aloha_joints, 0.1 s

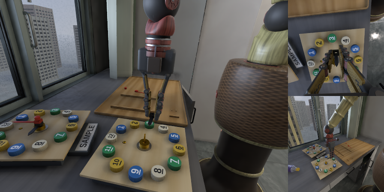R joints -51 27 33 83 0 38 -48, 413 467 125, 0 -1 -100, -99 -16 1, 16. Torso joints 263. Base. Camera 300 835 334, 34 -86 -39, -92 -38 5
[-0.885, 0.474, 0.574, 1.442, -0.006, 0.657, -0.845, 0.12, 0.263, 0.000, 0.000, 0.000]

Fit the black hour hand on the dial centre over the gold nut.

[-0.933, 0.549, 0.537, 1.350, -0.001, 0.701, -0.834, 0.00, 0.263, 0.000, 0.000, 0.000]
